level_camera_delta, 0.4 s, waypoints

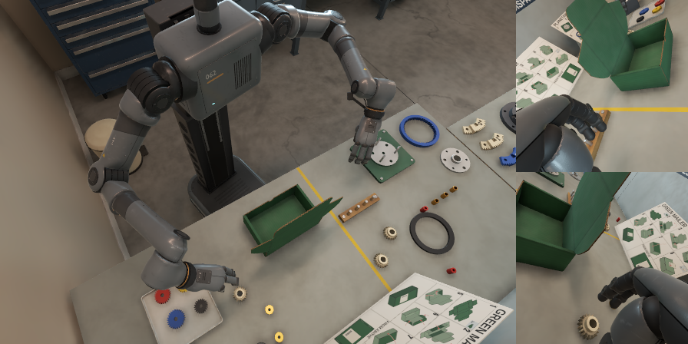R -110 900 127, 1 100 -2, 100 -1 -3, 85, tips 17 -3 125, 28 97 126, 6 101 125, -13 40 66. L 367 878 569, 1 100 -2, 24 1 97, 75, tips 17 -1 124, 28 -93 125, 6 -93 124, -17 -93 121. Base. Camera 1892, 1 88 47, 100 -2 0

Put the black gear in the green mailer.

R484508480500517500496t500500499i500500498m500496500r500500501 L500500500500500500501t500500500i500500500m500500500r500500500 B500500500
